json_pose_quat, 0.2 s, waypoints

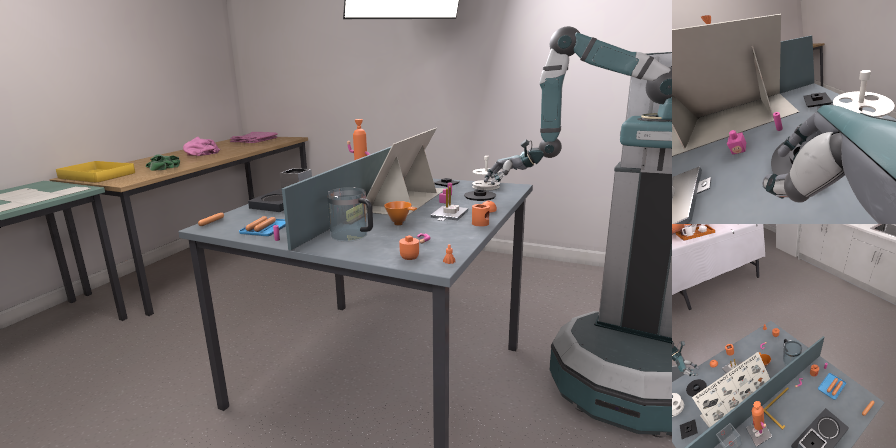R 190 -513 85, 63 -44 -64, -58 -82 -1, 17, tips 15 25 124, 15 69 125, 6 43 74. Base. Camera 1964 136 536, -74 -59 -31, -61 79 -7
{"arm": {"position": [0.190, -0.513, 0.085], "rotation": [0.126, 0.863, -0.276, 0.404], "gripper": 0.017, "thumb": [0.015, 0.025, 0.124], "index": [0.015, 0.069, 0.125], "middle": [0.006, 0.043, 0.074]}, "base": [0.000, 0.000, 0.000]}

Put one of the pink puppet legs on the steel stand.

{"arm": {"position": [0.191, -0.512, 0.084], "rotation": [0.125, 0.863, -0.275, 0.404], "index": [0.015, 0.070, 0.125]}, "base": [0.127, -0.014, -0.240]}
